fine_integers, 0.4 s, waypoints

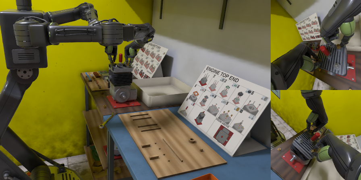R 526 -31 244, -6 5 -100, -25 97 7, 2, tips 15 34 124, 16 57 125, 7 45 64, -10 42 57, -22 41 52. L 452 39 246, 9 0 -100, -76 -65 -7, 2, tips 16 -34 124, 16 -58 126, 7 -45 64, -10 -43 57, -22 -42 52. Base. Camera 102 -1226 559, 34 87 -35, 94 -35 4
52562,-3093,24407,3938,-30597,-920,203,1493,3399,12404,1616,5720,12536,655,4484,6392,-1037,4232,5709,-2187,4120,5201,45175,3930,24576,-28130,13035,-1264,173,1567,-3450,12409,1614,-5778,12586,675,-4467,6391,-1045,-4265,5701,-2158,-4155,5185,0,0,0

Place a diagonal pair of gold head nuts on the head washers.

52587,-3151,24096,2498,-30753,-985,35,1542,4401,12125,1733,4823,12238,654,4524,6344,-1028,4325,5616,-2168,4163,5156,45153,3930,24195,-27488,14427,-1284,0,1653,-4530,12040,1772,-4793,12241,667,-4413,6442,-1060,-4281,5678,-2112,-4154,5182,1,0,0
